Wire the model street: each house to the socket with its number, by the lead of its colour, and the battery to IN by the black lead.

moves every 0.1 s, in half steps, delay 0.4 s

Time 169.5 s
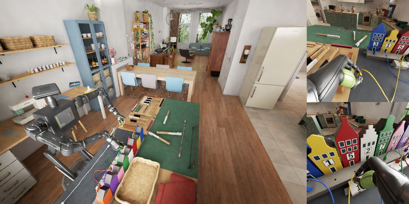C531 R422755469551579533553502415000t516539625i517554626m507544566r490541559l479540553e330704422 L406747543507579439401500488000t515463623i516440625m507455563r490457556l478458551e331675619

R492536499
R493534498
R493534498
R493532498
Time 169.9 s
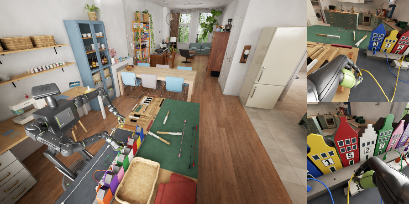C531 R421757469551579534553502415000t518539624i519554626m507545563r490542557l478541551e329705422 L405747543507579439401500488000t515463623i516440625m507455563r490457556l478458551e331675619

R498520497
R500506497e507490505
R502496499
R502490499
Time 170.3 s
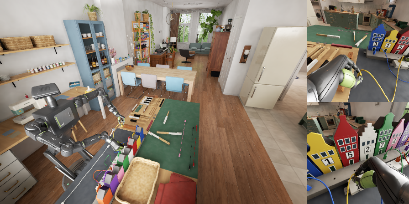C531 R421757469553578534553501415000t518539624i519554626m507545563r490542556l478542551e329706422 L405747543507579439401500488000t515463623i516440625m507455563r490457556l478458551e332675619

R500490497
hold
hold
hold
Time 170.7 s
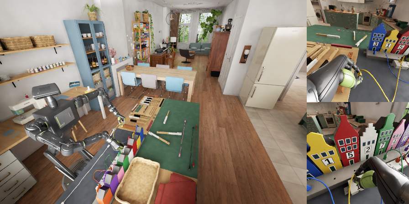C531 R422756469550580533553502415000t516539625i519554625m507545563r490542556l478542551e330704422 L406747543507579439401500488000t515463623i516440625m507455563r490457556l478458551e332675619

Rr500501499
Rt501514494i500487494m500500502r500500502l500499501
Rt501501498i499500498m500499507r500498506l501499503
Rt501492500i498510500m500499507r500498505l501498507
Rt501491500i499511501r500499507l501498506
Rt500491500i498510501m500500502
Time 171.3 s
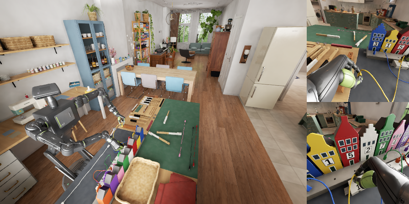C531 R422756469550580533553503415000t515539625i519553625m507545563r490543556l478542551e330704422 L406747543507579439401500488000t515463623i516440625m507455563r490457556l478458551e331675620

Rt500496500i499503500m500500502r500499503l500500502
Rm500500502r500500501
Rt500501500m500500502l500500501
R494498499m500500502
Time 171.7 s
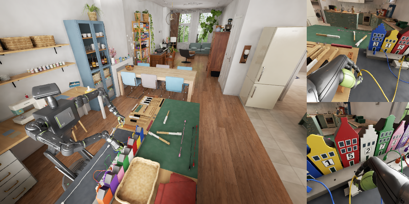C531 R422755469551580533552502415005t515532624i516561625m507544570r490541563l479540557e330703422 L406747543507579439401500488000t515463623i516440625m507455563r490457556l478458551e331675620

R492496496
R488488492
R481476489 L496496498
R471460482 L496490498
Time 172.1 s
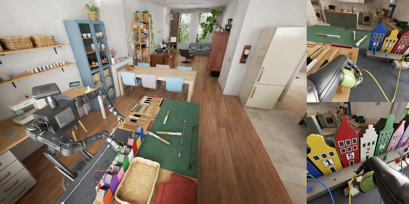C531 R422756469550580533552502415010t515529624i515564625m507544573r490540566l479539559e330703422 L406747543507579439401500488000t515463623i516440625m507455563r490457556l478458551e331675619

R459450474 L498484497
R449446464500498500500e479478438 L502480486500496500500
R441450458500494500500e473474430 L505478468500490500500
R437464450500490500500e460480424 L511482443500482500500
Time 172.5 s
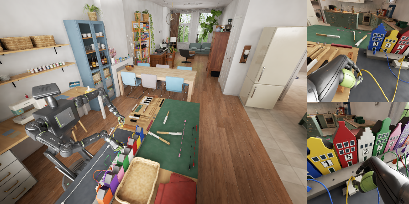C531 R419752467550580533552502415010t515529624i515564625m507544574r490540566l479539559e329703419 L406747543507579439401500488000t515463623i516440625m507455563r490457556l478458551e331675620

R435480444499488498500e449486423 L518486422501476502500
R436494441499484498500 L523492403501470502500
R434504440500482500500 L527496392502466499500e603518408
R434508440500482500500 L529496388502464499500t500489496i502512496e604518387
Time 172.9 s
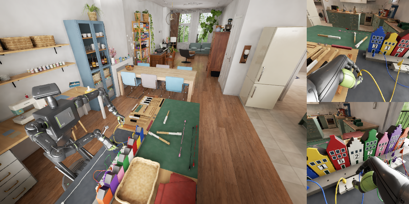C531 R408742460550580535555502416010t515529624i515564625m507544574r490540566l479539559e324699406 L407743539510579439401500483000t515463623i516440625m507455563r490457556l478458551e333675619

R437506443500482497500 L531496391500464500500e593518376
R444506452499484498500 L539498398500470500500t501491497i502511497e574518378
R455504462499488498500 L551498406500476500500e558516377
R470502475500492500500 L562500420500482500500e541512397
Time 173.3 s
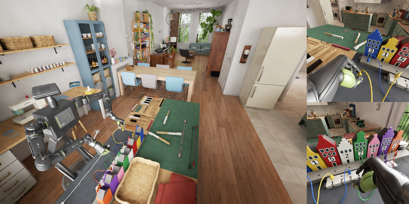C531 R394741447546579540564501423010t515529624i515564625m507544574r490540566l479539559e311696389 L414742517524579443408500461000t515463623i516440625m507455563r490457556l478458551e351678605

R483500485500496500500 L570504434500490500500t502488496i502513495e528510409
R493498495500498500500 L565516454t502485495i502516494e517512428
L553528471t503483494i503518493
R498498501 L532536485t503480492i504520492
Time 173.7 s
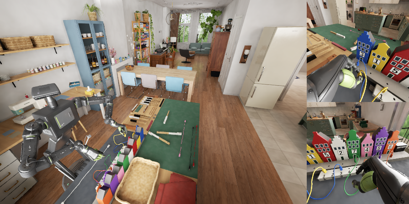C531 R383743437543579544572500430010t515529624i515564625m507544574r490540566l479539559e296694377 L424742496535579449418500443000t515463623i516440625m507455563r490457556l478458551e368681579

L513538494t503477490i504522490
L504530502t503480492i502521491
L500520503t503488496i498513495
Lt505492497i497509496
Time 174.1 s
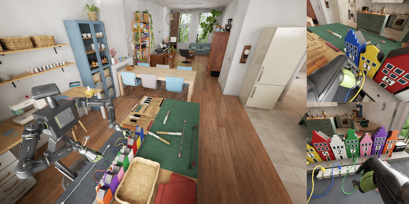C531 R382743436542579545573500431010t515529624i515564625m507544574r490540566l479539559e293693376 L438746486536579450420500440000t515463623i517440625m507455563r490457556l478458551e372684563

R498498501 L497502502500498500500t506491497
hold
hold
hold
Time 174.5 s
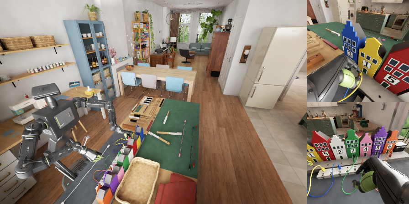C531 R382743436542579545573500431010t515529624i515564625m507544574r490540566l479539559e293693376 L439752486536579450419500441000t513462623i518440625m507455563r490457556l478458551e372689561

hold
hold
R500498503 L500496503
hold
